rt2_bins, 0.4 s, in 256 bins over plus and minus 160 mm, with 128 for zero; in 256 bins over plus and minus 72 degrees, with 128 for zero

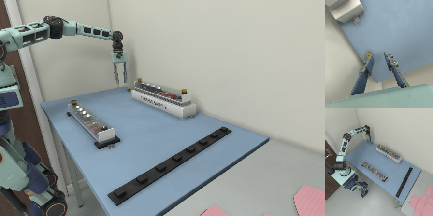R 670 167 86, -1 -1 -100, -98 17 1, 40. Base. Camera 97 -1054 355, 56 75 -34, 79 -61 -4

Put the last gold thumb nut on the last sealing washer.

0 157 125 104 128 128 144 182 128 128 128
